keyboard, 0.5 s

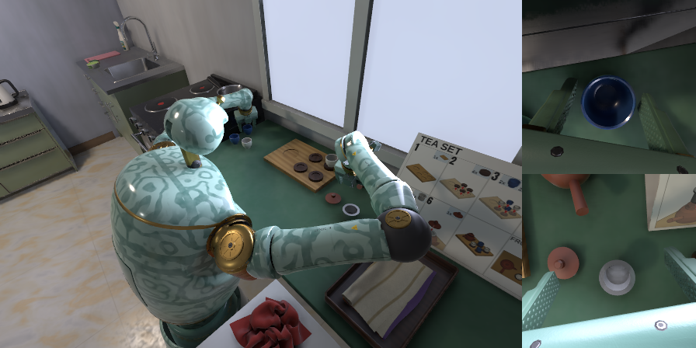R 243 612 629, 24 94 26, 73 0 -69, 110. L -157 700 1251, -8 94 32, 96 -1 29, 65. Base. Camera 1519, -8 64 77, 99 12 0

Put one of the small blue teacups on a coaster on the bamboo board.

L> a1 x13
